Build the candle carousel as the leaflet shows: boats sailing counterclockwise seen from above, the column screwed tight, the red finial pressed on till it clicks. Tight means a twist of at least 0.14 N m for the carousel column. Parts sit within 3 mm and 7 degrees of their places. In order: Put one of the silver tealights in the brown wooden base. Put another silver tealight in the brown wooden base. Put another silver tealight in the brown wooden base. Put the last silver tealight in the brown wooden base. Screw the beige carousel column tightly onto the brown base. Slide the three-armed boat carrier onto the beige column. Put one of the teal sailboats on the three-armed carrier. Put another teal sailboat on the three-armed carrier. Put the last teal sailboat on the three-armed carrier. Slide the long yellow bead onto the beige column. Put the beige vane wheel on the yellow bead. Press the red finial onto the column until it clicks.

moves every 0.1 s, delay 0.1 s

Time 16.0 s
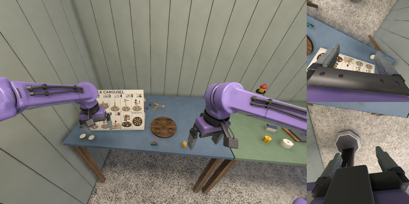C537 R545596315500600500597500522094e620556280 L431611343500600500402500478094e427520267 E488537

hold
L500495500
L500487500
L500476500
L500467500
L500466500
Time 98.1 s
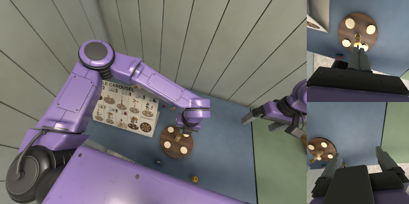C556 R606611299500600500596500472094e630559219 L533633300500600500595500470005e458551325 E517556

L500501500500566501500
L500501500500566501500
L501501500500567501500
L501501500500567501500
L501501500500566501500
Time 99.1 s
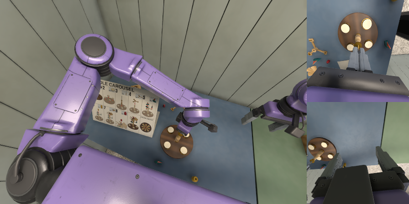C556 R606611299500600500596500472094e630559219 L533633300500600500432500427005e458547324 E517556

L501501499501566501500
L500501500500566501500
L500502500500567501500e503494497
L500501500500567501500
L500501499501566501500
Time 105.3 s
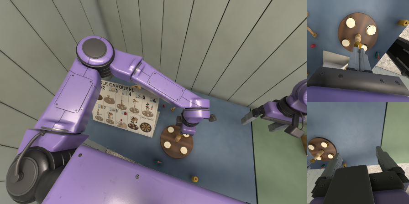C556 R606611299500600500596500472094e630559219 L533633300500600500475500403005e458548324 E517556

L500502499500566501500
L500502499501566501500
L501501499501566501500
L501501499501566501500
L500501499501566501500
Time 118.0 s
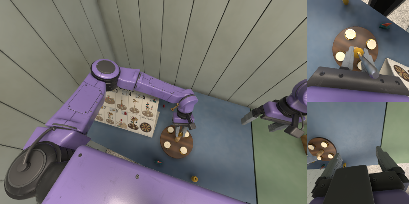C556 R606611299500600500596500472094e630559219 L533648300498590457400500505024e456569329 E517556

hold
hold
L500502500
L500501500501502500521
hold
hold
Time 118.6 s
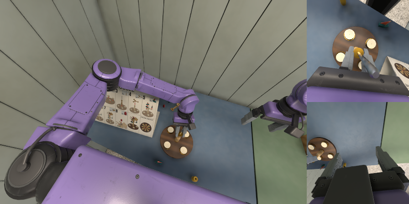C556 R606612299500600500596500472094e630559219 L533648300496590457400500509038e457569329 E517556

L500499500500500500500
hold
hold
hold
R493506507498505501494 L500489505
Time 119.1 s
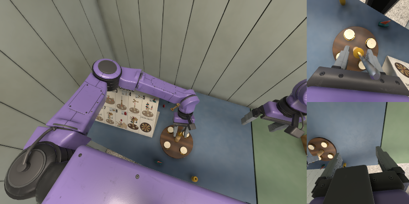C556 R606611299500600500596500472094e630559219 L533648300496591458400500510045e457569328 E517556

R485511515497511501484 L500476511
R474519526494519502500 L497460519500497500500
R466524534493524503490 L491451525499493500500
R460529539492528505500 L477450525498485500500
R457530542493529506492e480487563 L464455523497477500500
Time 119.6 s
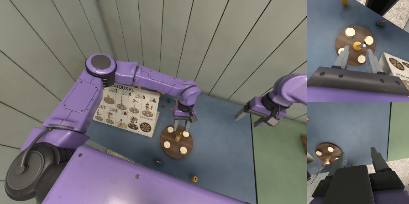C556 R599617307497600494589500454068e628551232 L532637306497591458400500506045e453563329 E517556

R456530543493530507500e478496560 L453461519496471500500
R455530543494531507493e476503557 L448465518496468499497
R456530543495531508500e475508552 L446467517496466499500
R456530544496531509495e475514547 L446469518496466499500
R456530544497530509500e475519543 L446469518496466499500
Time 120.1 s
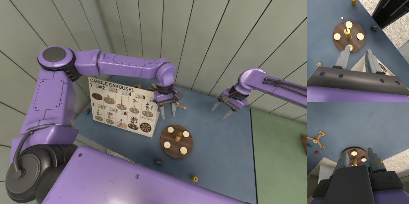C556 R580630325483598486560499420053e618549258 L513619315517588457406501465042e422556326 E517556

R456530545497531510500e475522539 L446469518496466499500
R456530545498531510500e475524535 L445470517497466499500
R456530546499531510500e474526532 L444472516497466498500
R456530546500531510500e475529528 L444474516497465498500
R457529547501531510497e474529525 L443476515498465498500
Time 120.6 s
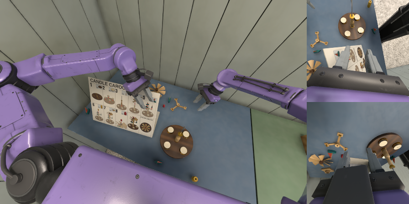C556 R561644344465593493518499402048e606558276 L489605323540586468436501423042e389559308 E517556

R458529547502530511500e472528523 L442478514498465499500
R462530544503528510500e473529520 L442481512499466499500
R473530532503521507500 L442484510499467499500
R484528519502513504500 L444487508499468499500
R494519508 L450491505499472500500
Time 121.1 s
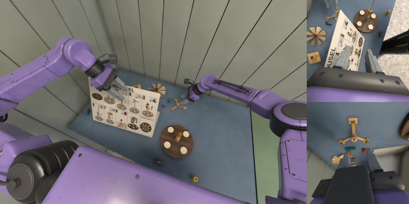C556 R544657363453587511476499403045e594571286 L464596329554584492484501401042e372572281 E517556

L456495504499475500500
L455501505499474501500
L449507507499471502500
L443515509499468504500
L441523510498466505500
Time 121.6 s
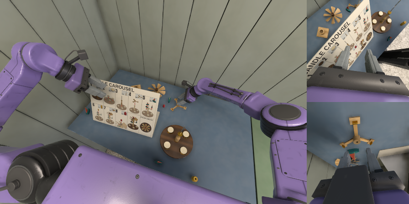C556 R542662365452587514472500404045e591575287 L442594331554583514526500403042e369584261 E517556

L442531513497465506500
L443538515496466506500
L446544516495467506500
L448548516494468506500
L451551516493469506500
